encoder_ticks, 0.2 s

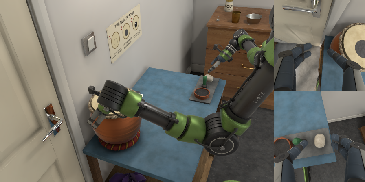R joints 65 4 86 48 -109 26, 387 -529 850, 57 -6 -82, -11 -99 0, 60, tips 0 -39 146, 12 38 147, -12 37 146. L joints 17 17 104 48 -96 77, 650 287 1052, 57 1 -82, 2 -100 0, 40, tips 0 29 145, 12 -28 147, -12 -28 147. Torso joints 704. Base. Camera 165 861 1684, 39 -72 -58, -90 -42 -8
2786,2088,3028,2599,813,2349,60,0,-39,146,12,38,147,-12,37,146,2241,2236,3227,2592,960,2924,40,0,29,145,12,-28,147,-12,-28,147,704,0,0,2048

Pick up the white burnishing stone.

2774,2108,2944,2585,856,2301,60,0,-39,146,12,38,147,-12,38,146,2241,2236,3227,2591,960,2925,40,0,29,146,12,-28,147,-12,-28,147,704,0,0,2048
